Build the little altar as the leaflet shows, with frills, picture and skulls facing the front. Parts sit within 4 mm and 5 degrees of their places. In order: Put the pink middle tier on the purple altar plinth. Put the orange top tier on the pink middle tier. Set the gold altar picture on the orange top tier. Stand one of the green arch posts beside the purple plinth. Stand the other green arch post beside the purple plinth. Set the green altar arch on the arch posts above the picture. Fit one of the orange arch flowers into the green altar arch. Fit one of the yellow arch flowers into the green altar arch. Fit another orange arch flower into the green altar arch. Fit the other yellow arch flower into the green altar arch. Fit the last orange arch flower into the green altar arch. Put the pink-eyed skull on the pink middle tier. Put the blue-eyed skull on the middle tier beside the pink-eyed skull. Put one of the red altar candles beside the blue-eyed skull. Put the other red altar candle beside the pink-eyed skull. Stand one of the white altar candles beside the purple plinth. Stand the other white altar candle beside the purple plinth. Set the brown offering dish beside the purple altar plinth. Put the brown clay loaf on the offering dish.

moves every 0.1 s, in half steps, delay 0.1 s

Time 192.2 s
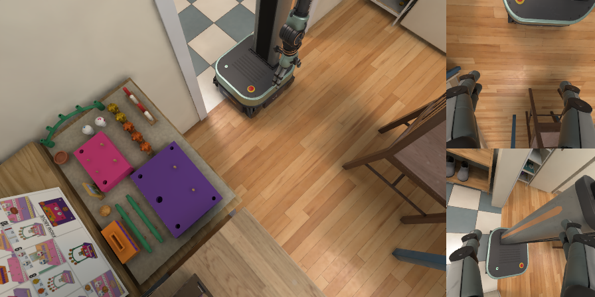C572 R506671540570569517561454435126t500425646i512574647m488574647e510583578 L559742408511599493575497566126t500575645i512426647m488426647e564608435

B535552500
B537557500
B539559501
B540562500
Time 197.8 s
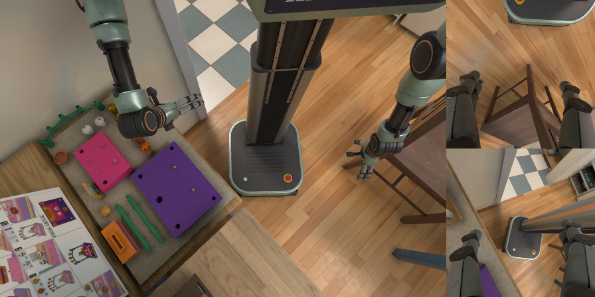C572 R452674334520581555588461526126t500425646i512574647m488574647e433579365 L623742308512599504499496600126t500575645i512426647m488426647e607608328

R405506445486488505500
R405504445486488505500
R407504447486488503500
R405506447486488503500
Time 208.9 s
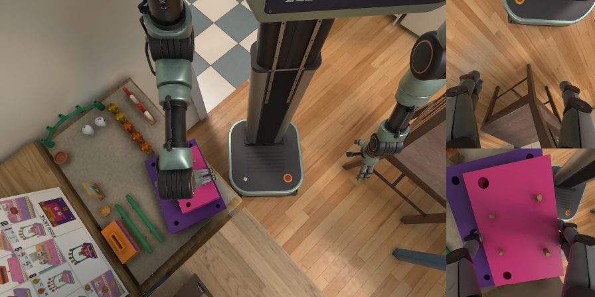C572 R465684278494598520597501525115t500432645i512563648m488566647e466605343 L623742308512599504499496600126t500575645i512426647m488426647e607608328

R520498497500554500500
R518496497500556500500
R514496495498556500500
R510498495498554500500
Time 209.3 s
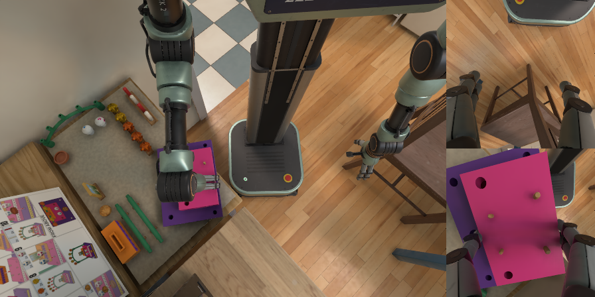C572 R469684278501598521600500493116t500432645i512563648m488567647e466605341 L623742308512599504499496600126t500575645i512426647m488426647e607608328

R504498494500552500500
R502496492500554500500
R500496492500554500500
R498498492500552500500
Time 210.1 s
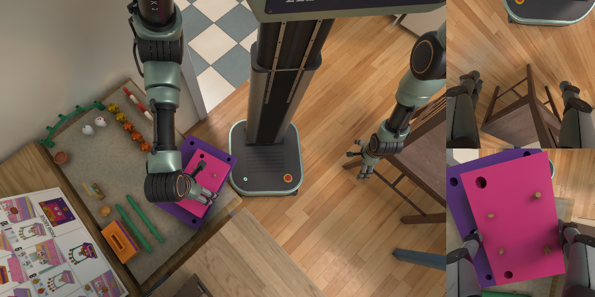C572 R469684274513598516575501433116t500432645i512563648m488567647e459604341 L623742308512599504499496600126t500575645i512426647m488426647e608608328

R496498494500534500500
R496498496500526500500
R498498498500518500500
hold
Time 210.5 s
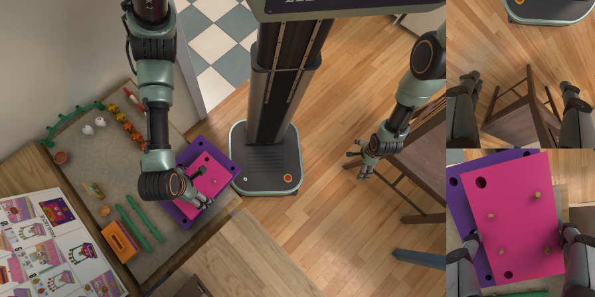C572 R468684273517598513559500419116t500432645i512563648m488567647e456603341 L623742308512599504499496600126t500575645i512426647m488426647e607608328

hold
R498498498500516502500
R494496496500526502500
R490496495500536500500
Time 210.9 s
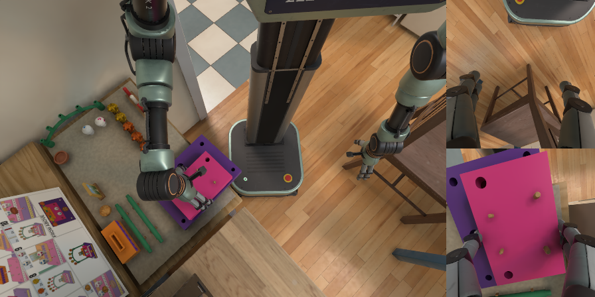C572 R468684273517598512556500417116t500432645i512563648m488567647e456603341 L623742308512599504499496600126t500575645i512426647m488426647e607608328

R488496495500542500500
R488496495500546500500
R486496495500550502500
R484496497500550500500
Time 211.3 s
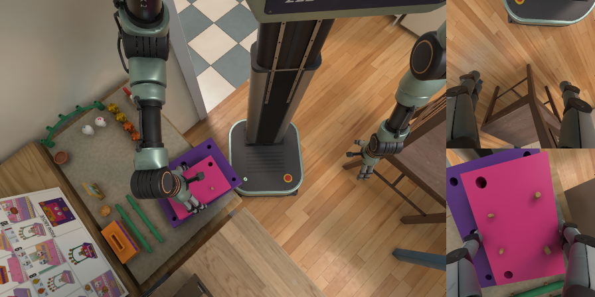C572 R465684272519598508535501406116t500432645i512563648m488567647e452601342 L623742308512599504499496600126t500575645i512426647m488426647e607608328

R482496497500550500500
R484498499500550500500t500529504i500486502m500476504
R484498501500550502500
R482496503500552502500
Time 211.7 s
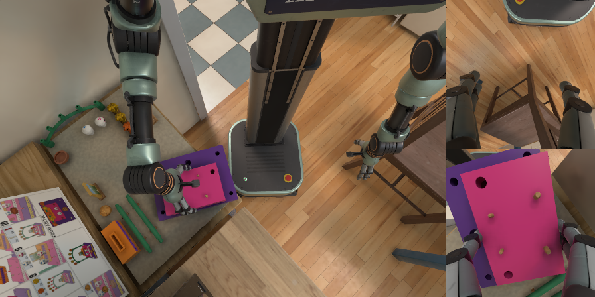C572 R462684271521598501504501400116t500432645i512563648m488567647e448599344 L623742308512599504499496600126t500575645i512426647m488426647e607608328

R480496503500552500500
R480498505500554500500
R480498505500552500500
R480498509500552500500
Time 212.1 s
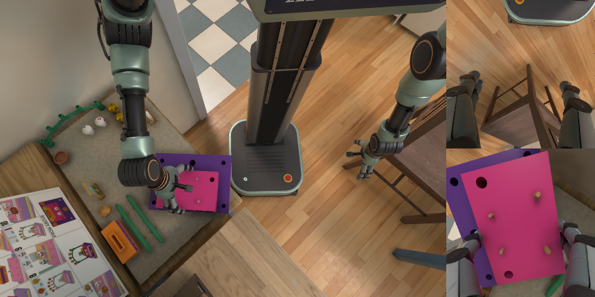C572 R458684271520598495472501404116t500432646i512564647m488568646e444596347 L623742308512599504499496600126t500575645i512426647m488426647e607608328

R481498511500552500500
R479498511500552500500
R479496511500552500500
R479498513500552500500
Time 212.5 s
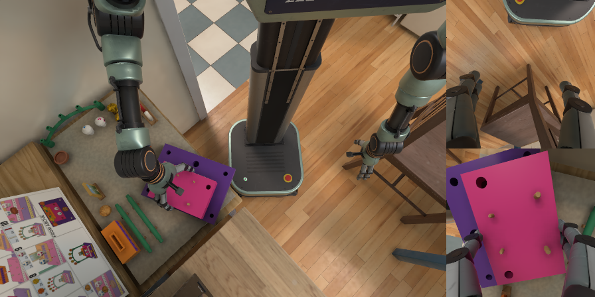C572 R454684273518598489443501418116t500432646i512564647m488568646e440592351 L623742308512599504499496600126t500575645i512426647m488426647e607608328

R481498515500550500500
R483496515500548500500
R485498515500542502500
R489498511500534500500
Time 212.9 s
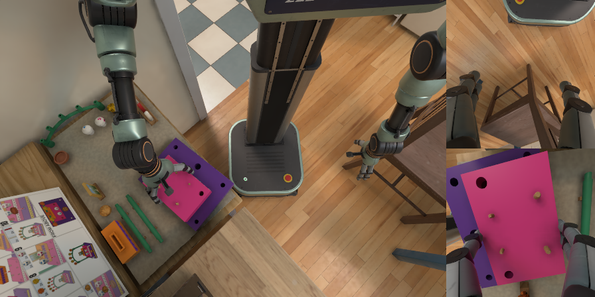C572 R450684275513598484421501438116t500432646i512564647m488568646e437589354 L623742308512599504499496600126t500575645i512426647m488426647e607608328

R492498508500528500500
hold
R498498502
hold
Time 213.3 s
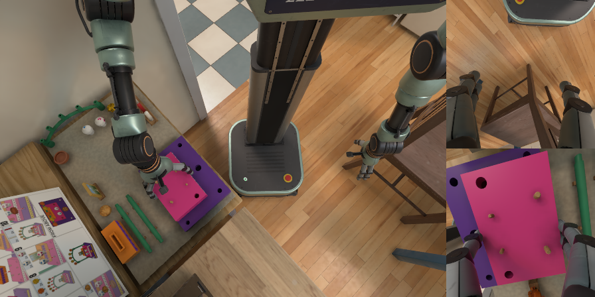C572 R448684277511598482414500450116t500432646i512564647m488568646e436588356 L623742308512599504499496600126t500575645i512426647m488426647e607608328

hold
R498500502500504500500t500514503i500493501m500487503
Rt500500499i500500501m500500501
Rt500499500i500501500m500502500
Rt500498500i500503500m500503500
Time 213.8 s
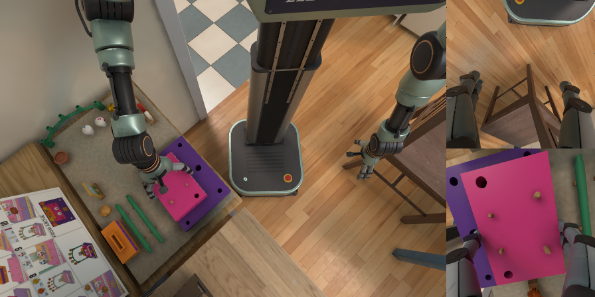C572 R448684277511598482414500449119t500430645i512565647m488569647e436587356 L623742308512599504499496600126t500575645i512426647m488426647e607608328

R500498500t500497501i500503500m500503500
Rt500495501i500507500m500504500
hold
Rt500498500i500504499
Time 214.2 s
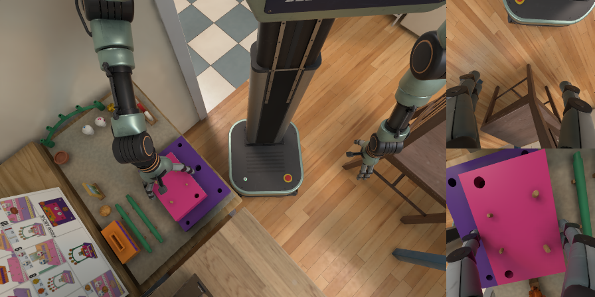C572 R448684277511598482413500451126t500425646i512571647m488574646e436587356 L623742308512599504499496600126t500575645i512426647m488426647e607608328

R500488502
R500470504t500501500i500501500
R498458504i500501500
R500458506i500501500
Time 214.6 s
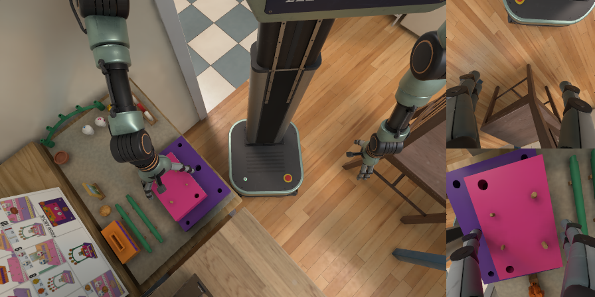C572 R448681277511598482413500451126t500425646i512574647m488575646e434586356 L623742308512599504499496600126t500575645i512426647m488426647e607608328

R500470504
R500484502
hold
hold
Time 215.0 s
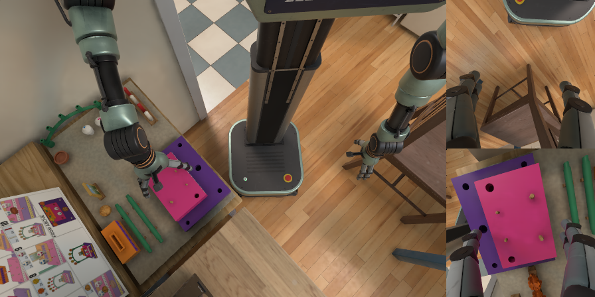C572 R447675277511598482413500451126t500425646i512574647m488575646e428581357 L623742308512599504499496600126t500575645i512426647m488426647e607608328

R502500502
R494496492500508500500
R479492475500522500500
R464488458500536500500
R453484444500546500500
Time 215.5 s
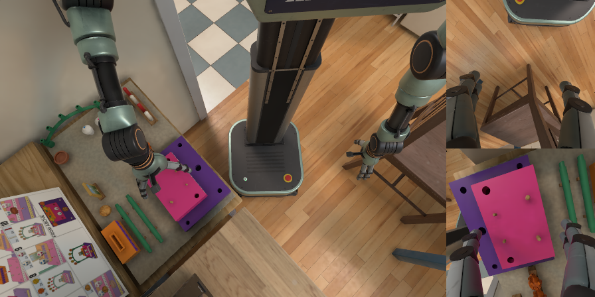C572 R445675275510598481410501457126t500425646i512574647m488574646e427580355 L623742308512599504499496600126t500575645i512426647m488426647e607608328

R449482441500552500500
R447482437500554502500
R449488439500554502500
R449492439500554502500
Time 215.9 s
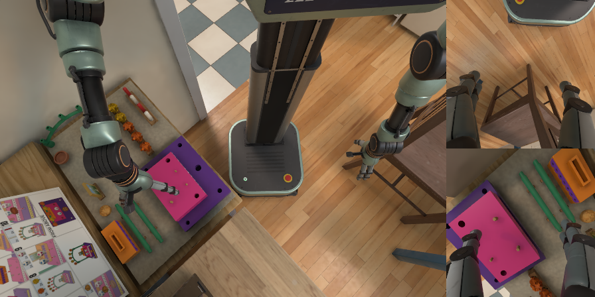C572 R435672263503598479400501491126t500425646i512574647m488574646e424581347 L623742308512599504499496600126t500575645i512426647m488426647e607608328

R449498437500556500500
R449502437500554500500
R449508439500552502500
R447512437500554502500
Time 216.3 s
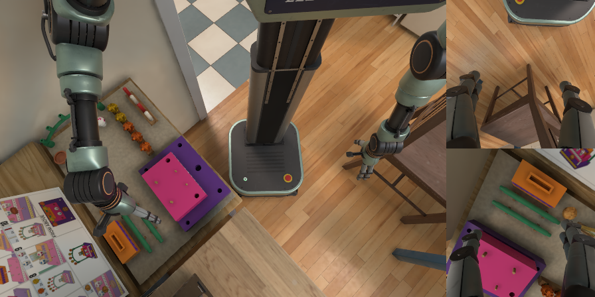C572 R424672251495598480404501529126t500425646i512574647m488574646e426587337 L623742308512599504499496600126t500575645i512426647m488426647e607608328

R449516439498554502500
R449518439498554502500
R457522448500544502500
R470530464500532502500
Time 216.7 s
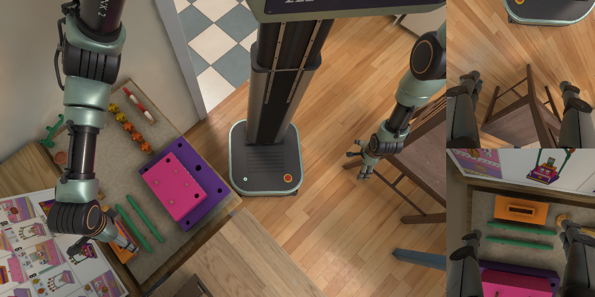C572 R412675238487598484422500563126t500425646i512574647m488574646e432593322 L623742308512599504499496600126t500575645i512426647m488426647e607608328

R483528483500518502500
R494514496
hold
R502498504
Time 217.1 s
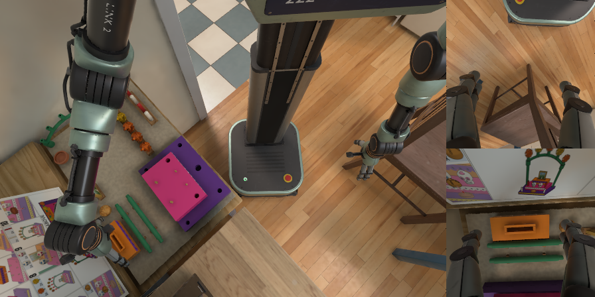C572 R408681232485598487433500574126t500425646i512574647m488574646e437594312 L623742308512599504499496600126t500575645i512426647m488426647e607608328

hold
R502508500
R502524500
R504538502
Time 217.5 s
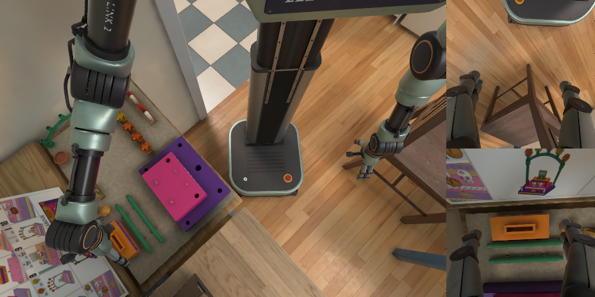C572 R408681232484598486433500574126t500425646i512574647m488574646e437595312 L623742308512599504499496600126t500575645i512426647m488426647e607608328

R504540502498500500500
R502536502
R500526502
R500514502
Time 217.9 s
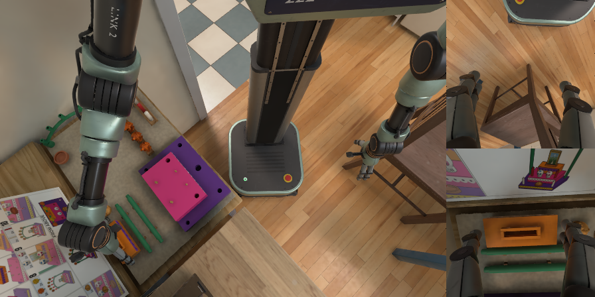C572 R408690232485598486433500574126t500425646i512574647m488574646e441596308 L623742308512599504499496600126t500575645i512426647m488426647e607608328

R500506502
hold
hold
hold
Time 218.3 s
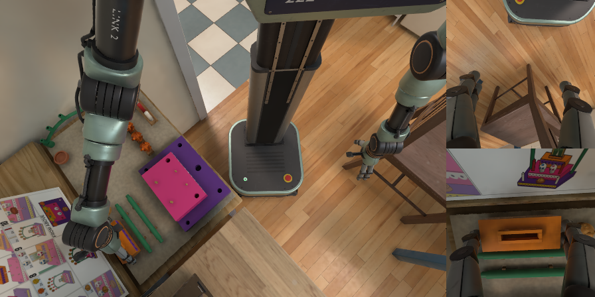C572 R408692232484598486433500574126t500425646i512574647m488574646e442596306 L623742308512599504499496600126t500575645i512426647m488426647e607608328

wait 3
R502496500
hold
hold
R500498502
Rt500504500i500496500m500495500
Rt500505500i500495500m500494500
Rm500495500
Rt500504500i500496500m500495500
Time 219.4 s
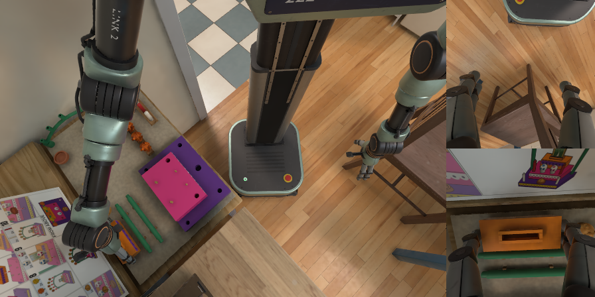C572 R408692232485598486433500574124t500428646i512570647m488570647e442596306 L623742308512599504499496600126t500575645i512426647m488426647e607608328

Rt500503501i500498501m500497501
Rt500513504i500490503m500489503
Rt500524505i500482504m500482504
Rt500527505i500479504m500479504
Rt500527503i500479503m500478503
hold
R500496502
R500488502
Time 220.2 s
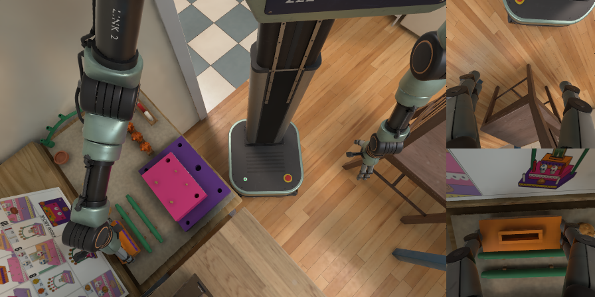C572 R408692232485598486433500574118t500432646i512567647m488567647e442596306 L623742308512599504499496600126t500575645i512426647m488426647e608608328

R502476504
R513464515
R528456531
R547452552
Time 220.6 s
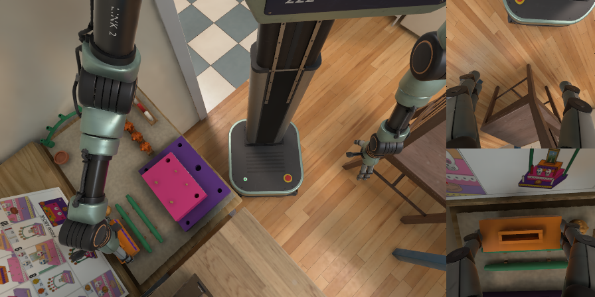C572 R409687234484598486433500574118t500432646i512567647m488567647e440596310 L623742308512599504499496600126t500575645i512426647m488426647e607608328

R564454569
R574454580
R576456580500502500500
R576456580
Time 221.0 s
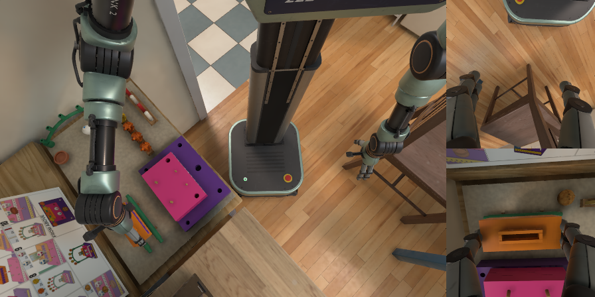C572 R423677247484598486433500574118t500432646i512567647m488567647e436595329 L623742308512599504499496600126t500575645i512426647m488426647e607608328

R574456578
R576456580
R570462574
R553486557502502498500
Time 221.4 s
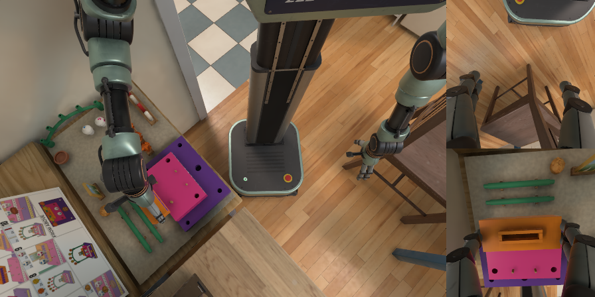C572 R438669263484598486434500575118t500432646i512567647m488567647e435592345 L623742308512599504499496600126t500575645i512426647m488426647e607608328

R534510536
R517514515
R506506506
R500500500
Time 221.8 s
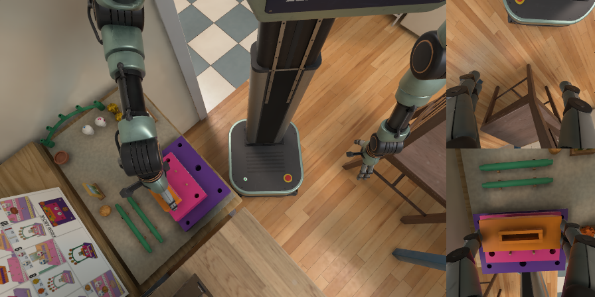C572 R444670270484598486434500575118t500432646i512567647m488567647e440592353 L623742308512599504499496600126t500575645i512426647m488426647e607608328

hold
hold
hold
R500502500498500500500
R498508498
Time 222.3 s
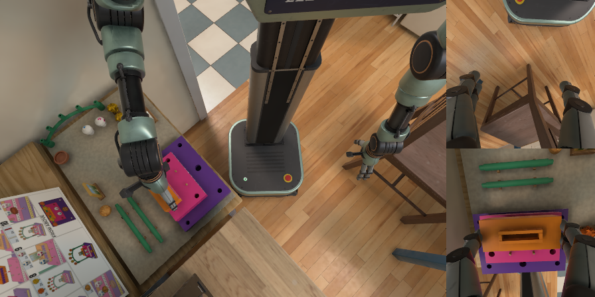C572 R444670270484598487434500575118t500432646i512567647m488567647e440592353 L623742308512599504499496600126t500575645i512426647m488426647e607608328

R498510500
R500508500
R502506502
R502506502
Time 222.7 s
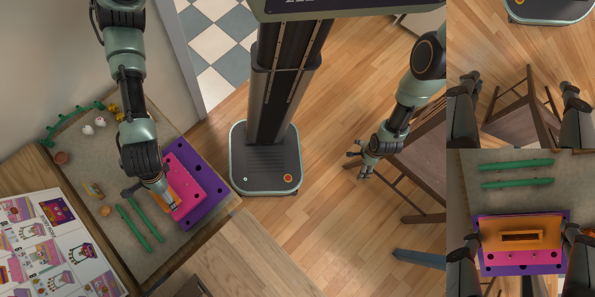C572 R444672269484598486434500575118t500432646i512567647m488567647e441592353 L623742308512599504499496600126t500575645i512426647m488426647e607608328

R500504502
hold
hold
hold
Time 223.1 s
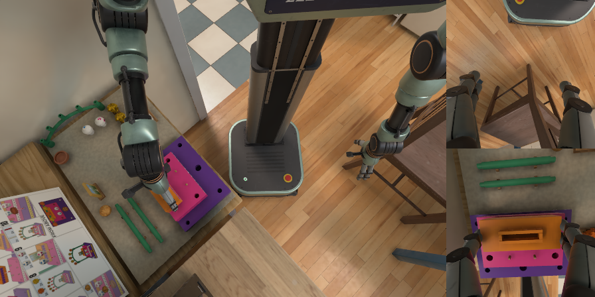C572 R444673269484598486434500575118t500432646i512567647m488567647e442593353 L623742308512599504499496600126t500575645i512426647m488426647e607608328

R500506500
R502512500
R502510502
hold
hold
